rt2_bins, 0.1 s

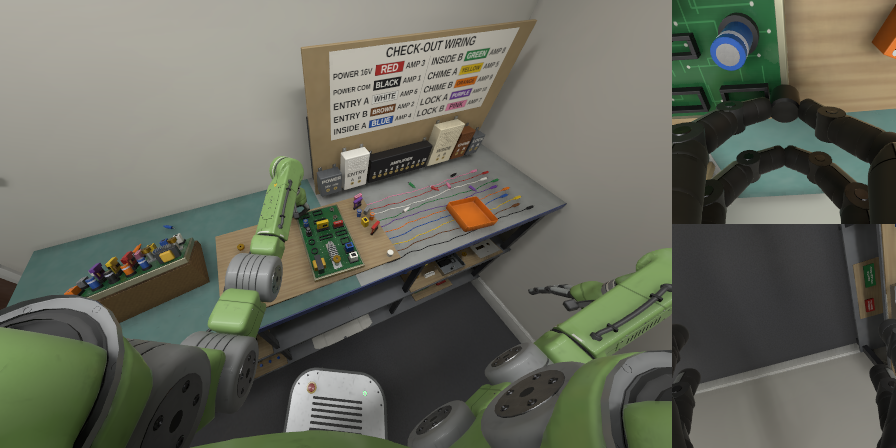R 319 -543 126, 0 0 -100, 98 20 0, 126, tips 18 -74 147, 18 74 147, -18 74 147, -18 -74 147. L 669 212 69, 26 9 -96, -32 95 0, 15, tips 18 16 145, 18 -15 145, -18 -4 141, -18 6 142. Base. Camera 108 5 719, 61 5 -79, 9 -100 0

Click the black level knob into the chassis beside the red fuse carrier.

0 128 128 128 128 128 128 0 128 128 128 128 128 128 128 128 128 128 128 128 131 109 130 129 128 130 254 128 128 128 128 128 128 128 128 128 128 128 128 128 128 128
